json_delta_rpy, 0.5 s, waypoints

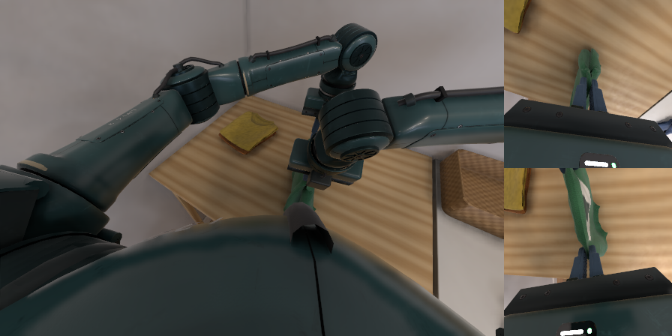R 345 -58 959, 34 -3 -94, -8 -100 0, 7. L 489 -69 957, 0 -1 -100, -7 -100 1, 7. Base. Head 14 53. Camera 102 18 1276, 59 15 -79, 25 -97 0

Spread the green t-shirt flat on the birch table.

{"right": {"position": {"x": -0.7, "y": -5.5, "z": -1.0}, "rotation": {"roll": -0.1, "pitch": 0.5, "yaw": -0.5}, "grip": 0.07}, "left": {"position": {"x": -0.6, "y": -6.0, "z": -1.4}, "rotation": {"roll": 0.0, "pitch": 0.0, "yaw": -0.1}, "grip": 0.06}, "base": {"forward": 0.1, "left": 0.1, "turn_left": 0.0}}
